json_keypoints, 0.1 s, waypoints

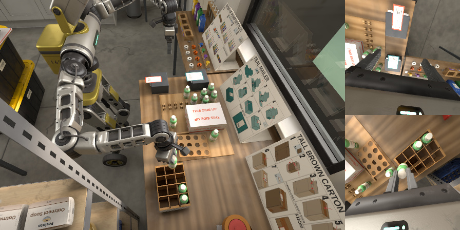R 436 -520 205, 24 -9 -97, -37 -93 0, 21. L 455 97 294, 0 0 -100, 0 100 0, 110. Base. Camera 388 -794 948, 7 54 -84, 100 -7 4
{"right": {"points": [407.0, -509.1, 321.5, 443.2, -501.1, 205.5, 428.1, -538.9, 205.4]}, "left": {"points": [455.3, 96.6, 413.8, 455.3, 161.6, 293.8, 455.5, 31.6, 293.8]}, "base": [0.0, 0.0, 0.000]}

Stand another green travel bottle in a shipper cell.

{"right": {"points": [405.2, -588.4, 306.2, 441.1, -584.1, 190.4, 428.3, -616.2, 190.4]}, "left": {"points": [454.5, 96.7, 413.7, 454.5, 161.7, 293.7, 454.7, 31.7, 293.7]}}
